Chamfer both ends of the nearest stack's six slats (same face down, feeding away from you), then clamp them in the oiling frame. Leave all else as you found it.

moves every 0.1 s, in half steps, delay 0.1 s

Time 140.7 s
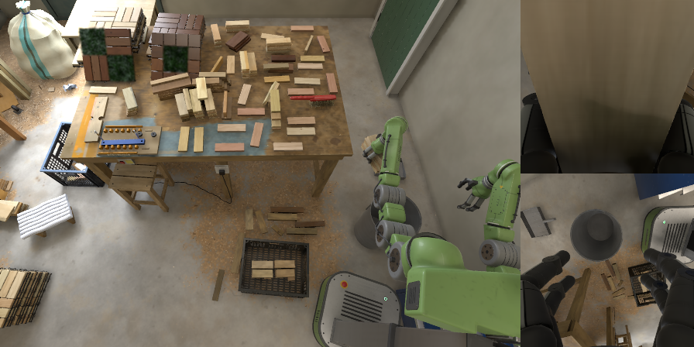C563 R735790367500600500469499405089t518447647i518553647m482553647r482447647e719753295 L645798423500600500404500470044t519529645i518470646m482469646r482529646e630752348

B494498504
B493498505
B492497506
B490497507
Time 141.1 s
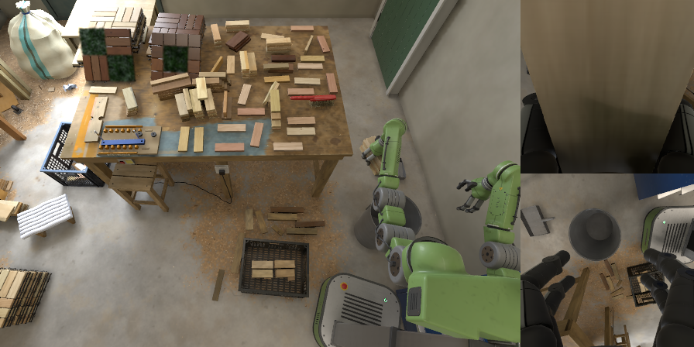C563 R734790364500600500470500405089t518447647i518553647m482553647r482447647e719753293 L643798420500600500405500469044t519529645i518470646m482469646r482529646e629752346

B490497508
L501494496 B490497508
B490497507
B490497507
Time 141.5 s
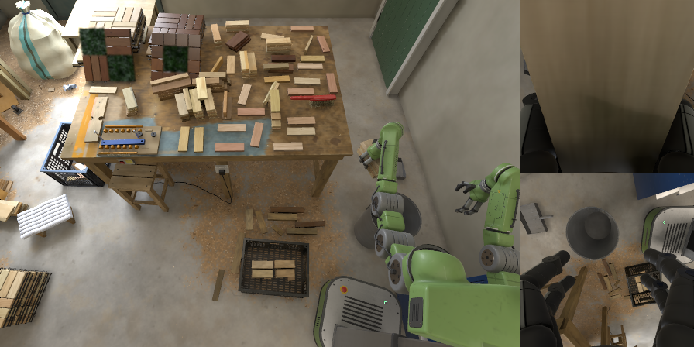C563 R731790362500600500472500404089t518447647i518553647m482553647r482447647e718753290 L639798415500600500406500467044t519529645i518470646m482469646r482529646e627752341

B490497507
B491497507
B492498505
B494498504
